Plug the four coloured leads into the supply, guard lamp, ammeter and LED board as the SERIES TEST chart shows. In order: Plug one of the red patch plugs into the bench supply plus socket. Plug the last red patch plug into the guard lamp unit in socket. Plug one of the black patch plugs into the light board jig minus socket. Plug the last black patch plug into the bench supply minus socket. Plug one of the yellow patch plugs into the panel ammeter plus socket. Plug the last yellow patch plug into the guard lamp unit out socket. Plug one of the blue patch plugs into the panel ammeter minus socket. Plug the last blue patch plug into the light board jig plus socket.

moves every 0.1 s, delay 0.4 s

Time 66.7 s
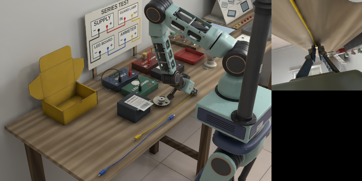C533 R578762665549564559423500564011e526632610

R520459515505514510500
R523459516506514510500
R524459516507515510500
R524461516507514510500
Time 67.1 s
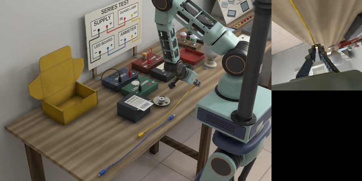C533 R582748668550566556432490573011e533620610

R526461517508513511500
R528462517508512512500
R527465517508510513500
R525468519508509514500
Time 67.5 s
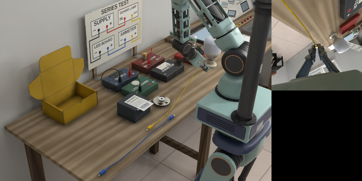C533 R592730675551569551452473584011e550601609

R522470520508509514500
R518473524508508515500
R514476527508508515500
R507480530507509515500
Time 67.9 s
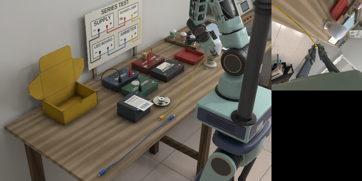C533 R604714682545573551474456586011e568588604

R500484533506509515500
R492488533505508516500
R486492531506508516500
R481496525506508516500
